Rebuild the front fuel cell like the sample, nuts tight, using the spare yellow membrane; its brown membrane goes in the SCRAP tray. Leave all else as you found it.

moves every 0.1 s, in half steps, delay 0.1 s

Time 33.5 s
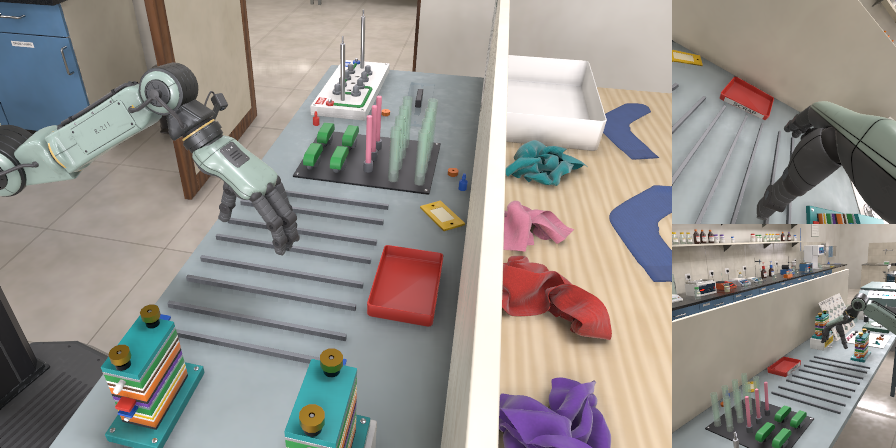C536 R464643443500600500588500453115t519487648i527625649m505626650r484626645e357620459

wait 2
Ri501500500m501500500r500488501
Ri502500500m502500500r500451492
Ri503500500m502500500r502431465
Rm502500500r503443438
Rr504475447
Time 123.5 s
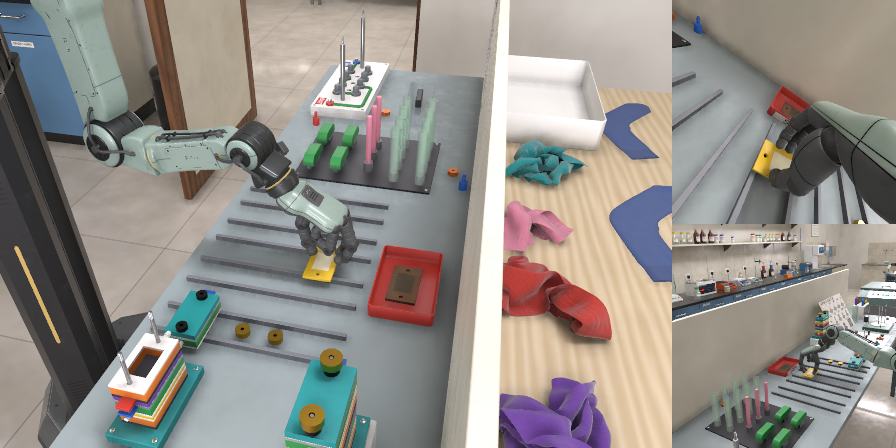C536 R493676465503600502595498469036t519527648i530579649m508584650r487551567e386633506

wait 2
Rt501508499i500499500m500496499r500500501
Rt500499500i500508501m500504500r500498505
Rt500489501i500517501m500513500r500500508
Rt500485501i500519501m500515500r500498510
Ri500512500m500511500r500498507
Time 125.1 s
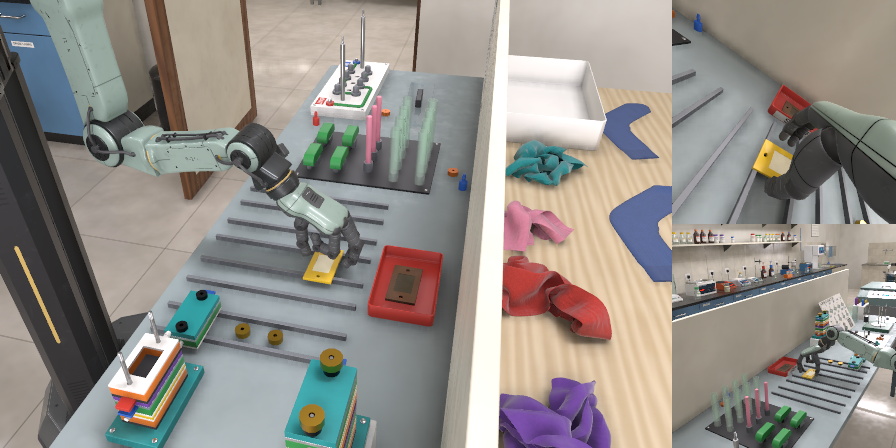C536 R493677465503600502595498470068t520513649i531600650m508600650r487548579e386633506

R496514498496492502500
R498508498
hold
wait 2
Rt500503500i500497500m500496500
Rt500504500i500495500m500495500
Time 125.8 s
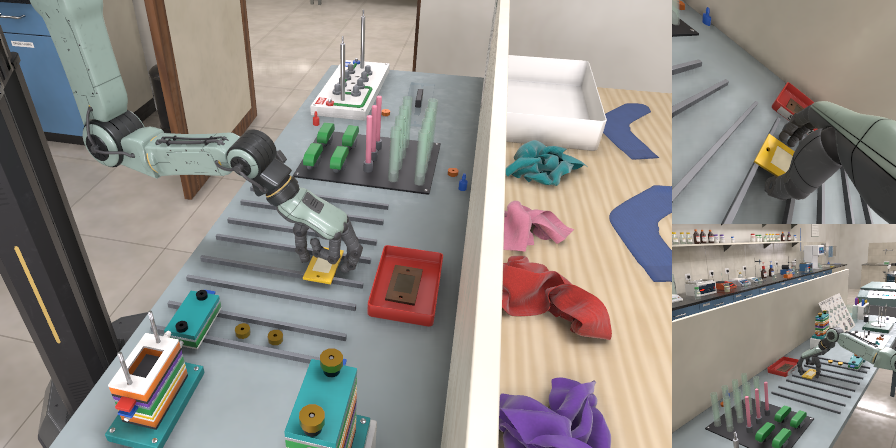C536 R493680464501600499597499474067t520513649i530599650m508599650r487548579e385633506

Rt500504500m500495500
Rt500504500i500495500m500495500
Rt500504500i500495500m500495500
Rt500504500i500494500m500495500
Rt500499500i500498500m500500499
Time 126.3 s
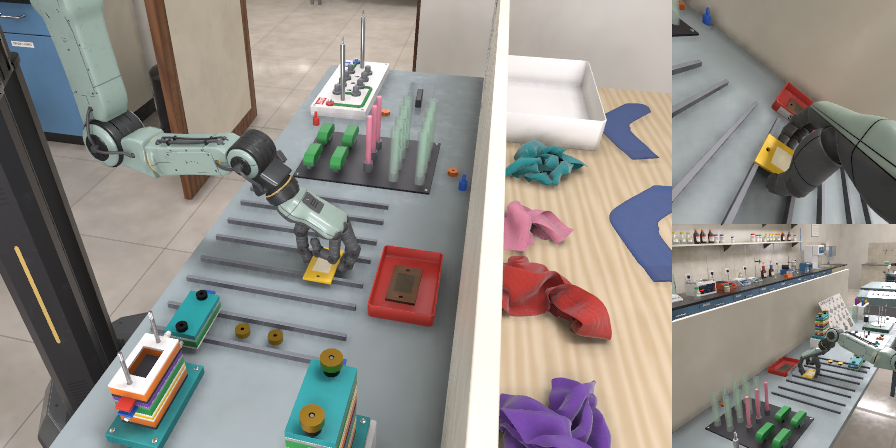C536 R493680464501600499597499474055t520518649i530593650m508592650r487548579e385633506

Rt500509499i500496499m500496499r500500499
Rt501520496i499492498m500492497r500500497
Rt502528494i499488497m499488497r500500496
R500498500t502525495i499488498r500500496
R500492500t502526495i499486498m499486497r500500497
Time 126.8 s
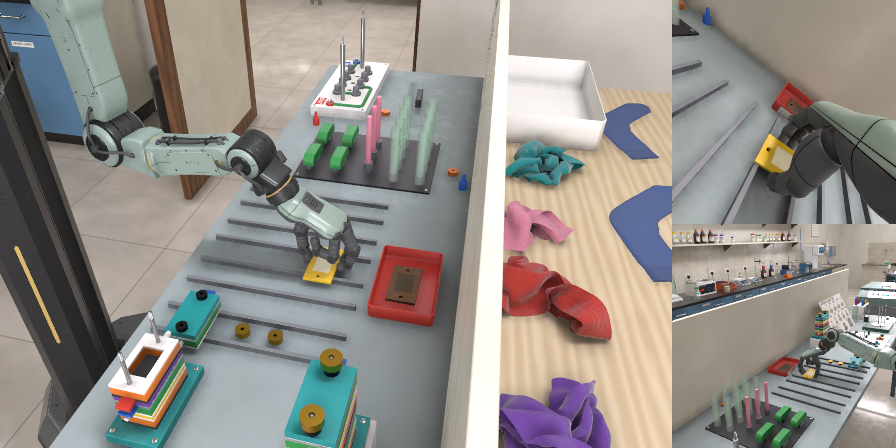C536 R493680464501600499597499474051t520521649i530590650m508590649r487548576e385633506

R500482500r500500497
R500474500m500487497r500501497
R500476500
R500486500r500501497
R500496500
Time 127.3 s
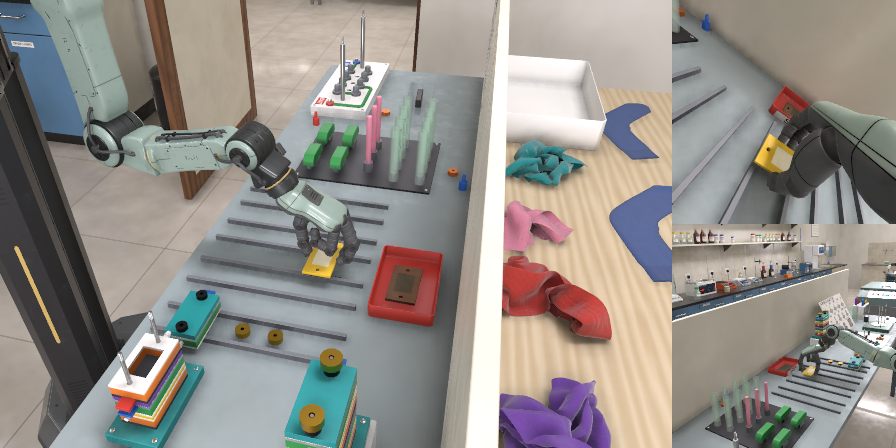C536 R493675464501600499596498474050t520520649i531590650m508590650r487549572e386633506

Rr500501497
hold
R498486498
R494464494r500502499
R484448477
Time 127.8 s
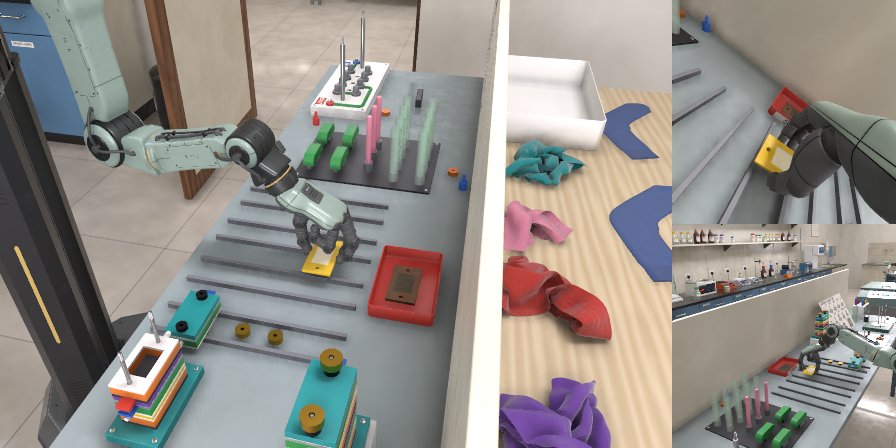C536 R493674464501600499597499474050t520520649i531590650m508590650r487550568e386633506

R465440453
R450442436
R441448426
R439452424
R439452424
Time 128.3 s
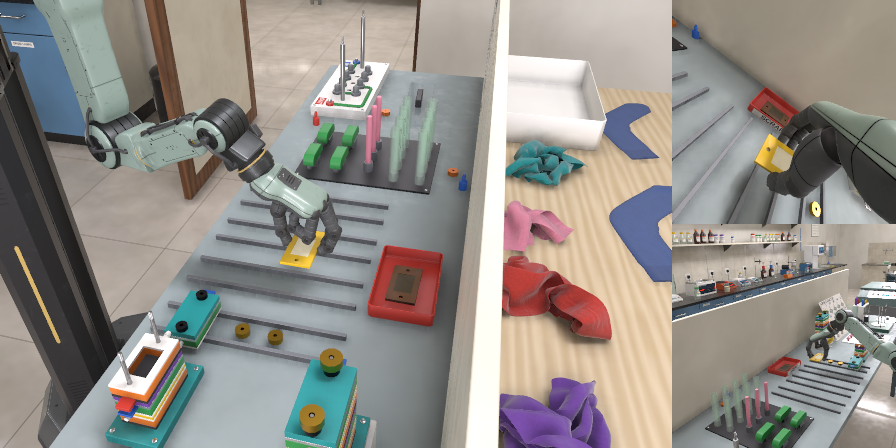C536 R482659451502600499596498474050t520520649i531590650m508590650r487552567e387633503

R441452424
R441454422500498502500
R439454422
R439452422
R439456422
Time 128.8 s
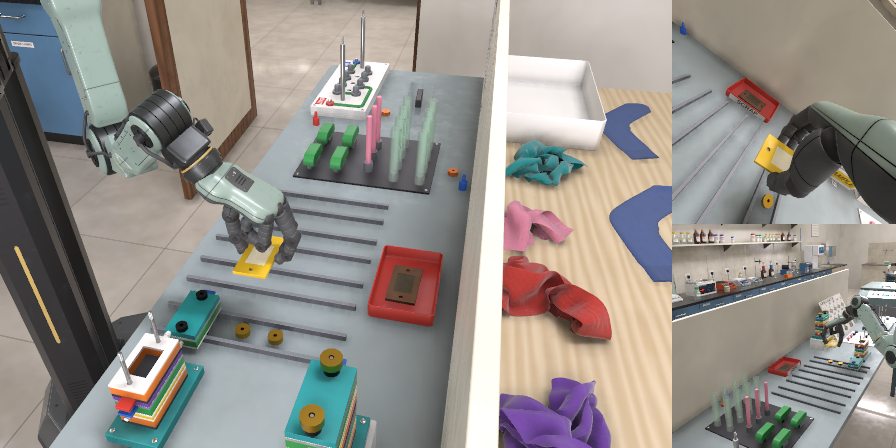C536 R468647432502600500597498475050t520520649i531590650m508590650r487552567e391632493

R437462419
R436472417
R434484417
R432494417
R432498417
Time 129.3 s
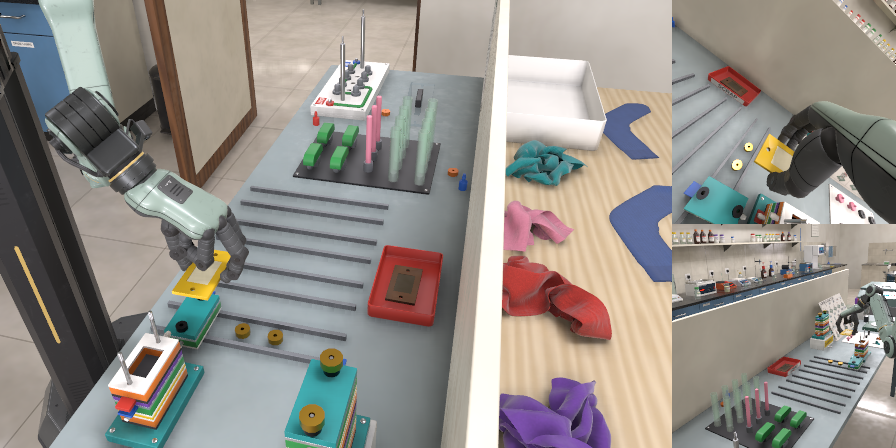C536 R450637410502600500597498475050t520520649i531590650m508590650r487552567e392628477

R435498421
R443500430
R458506447
R474514468
R487516485
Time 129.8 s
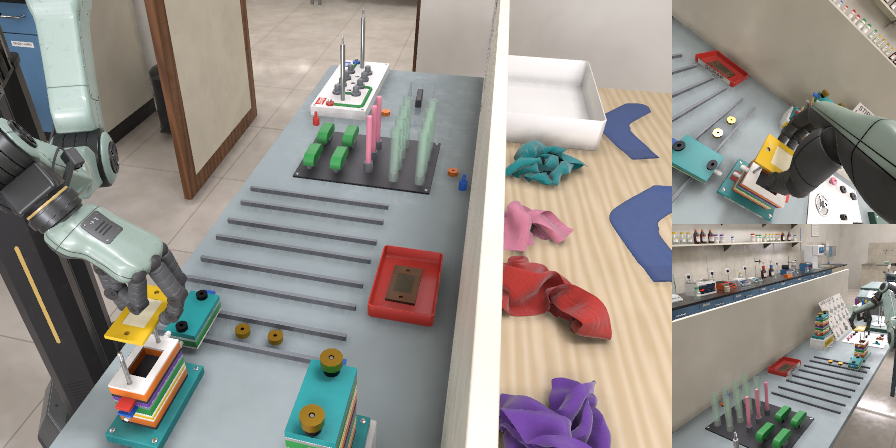C536 R433637389502600500597498475050t520520649i531590650m508590650r487552567e387623464

R494512494
R498506498
hold
R500500500
R500500500
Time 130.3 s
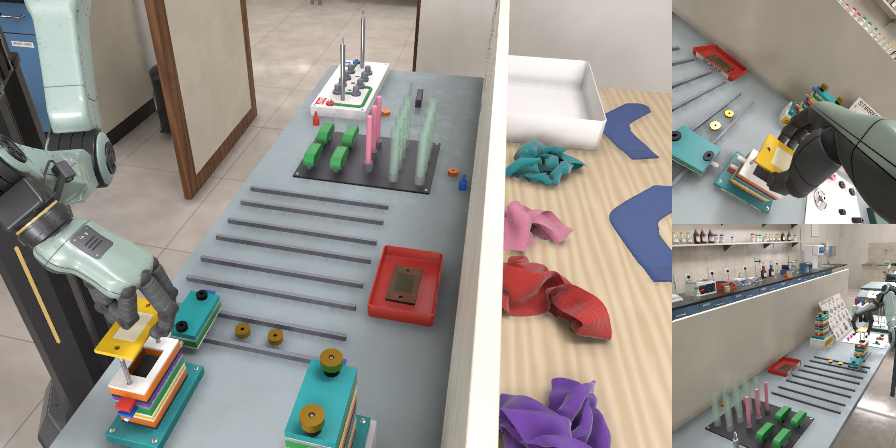C536 R430640385501600500597498475050t520520649i531590650m508590650r487552567e387623463

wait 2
R500502502498500500500
R500504502498500502500
R502506500
R502506500
R500506500
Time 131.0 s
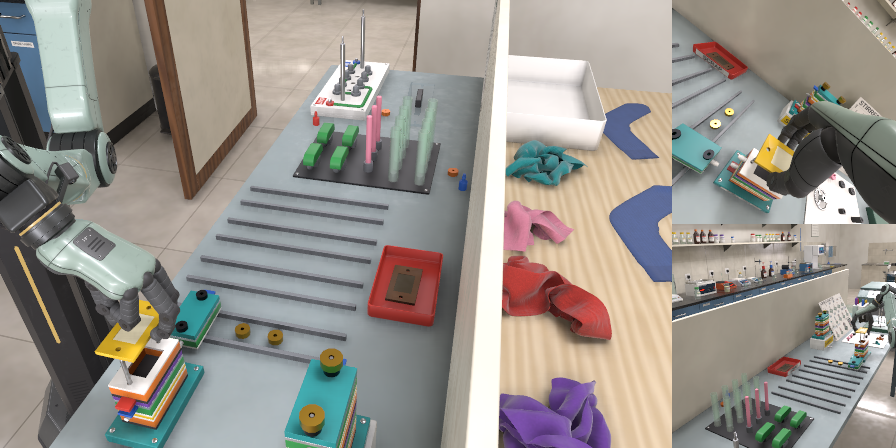C536 R431641385501600499597499475050t520520649i531590650m508590650r487552567e387623464

R500504500
R500502500
hold
hold
R500506500
R500510500
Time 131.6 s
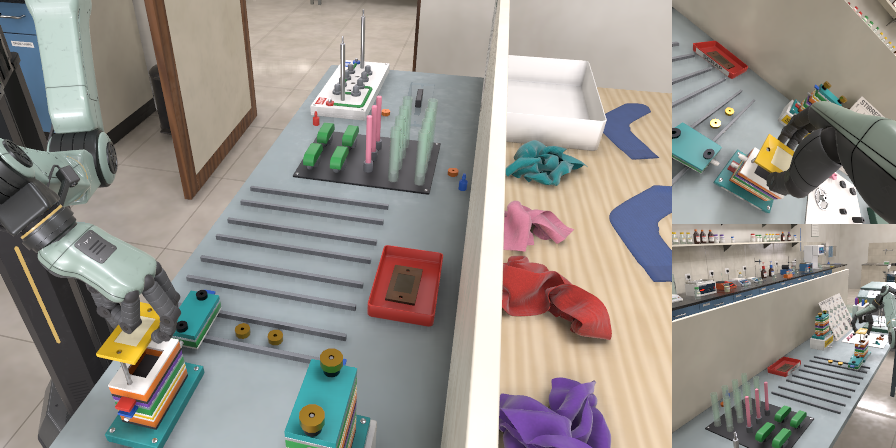C536 R431642385501600499597499475050t520520649i531590650m508590650r487552567e387623464

R498512500
R498510498
R502506500
R504502502
R502500504498498500500
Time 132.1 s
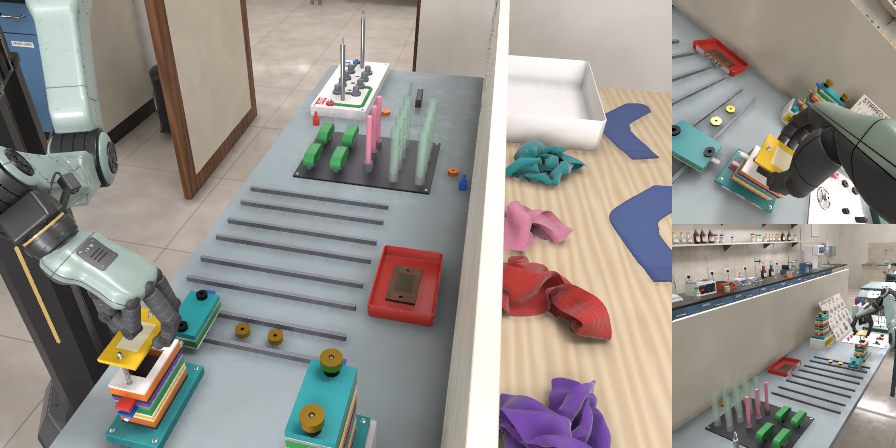C536 R430645385501600499597499475050t520520649i531590650m508590650r487552567e387624465

R498500504
R496502502500500500500
R496502498500502500500
R500502496
R502502496
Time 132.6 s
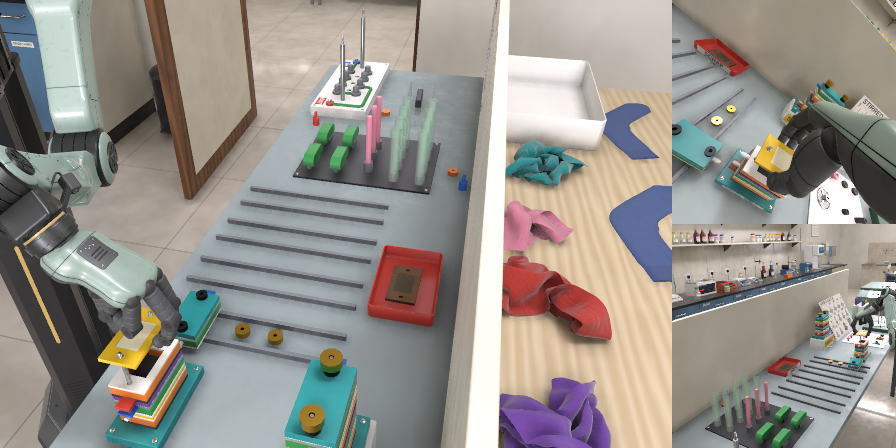C536 R430645385501600498597499475050t520520649i531590650m508590650r487552567e386624466

R504500500
R504500504500498500500
R500500504
R498500502
R498502500
